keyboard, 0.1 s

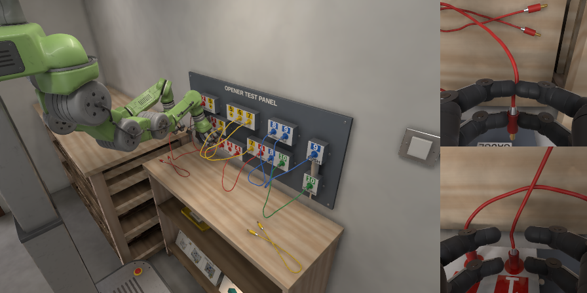R -92 678 1168, 25 97 6, -64 12 76, 22, tips 18 -20 131, 18 19 131, -18 18 131, -18 -18 131. L -267 642 1248, 9 99 8, -65 0 76, 0, tips 18 7 130, 18 -5 130, -18 -12 129, -18 11 129. Base. Camera 805, -3 51 86, 100 6 0

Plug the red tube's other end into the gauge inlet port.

R> a19 r7 s15 x1 middle 0 -1 0
